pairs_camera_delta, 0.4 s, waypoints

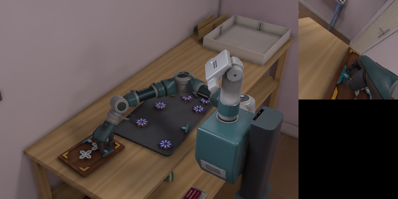R -198 230 1794, -3 83 56, -67 40 -62, 7, tips 16 31 124, 16 61 125, 7 45 63, -10 43 56, -22 42 51. Base. Camera 2091, 0 -82 -58

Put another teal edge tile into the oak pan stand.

position x=+1 y=+2 z=+1 grip=-7 thumb thumb_x=+1 thumb_y=+13 thumb_z=-4 index index_x=+2 index_y=-12 index_z=-4 middle middle_x=+0 middle_y=+0 middle_z=+0 ring ring_x=+0 ring_y=+0 ring_z=+0 little little_x=+0 little_y=+0 little_z=+0
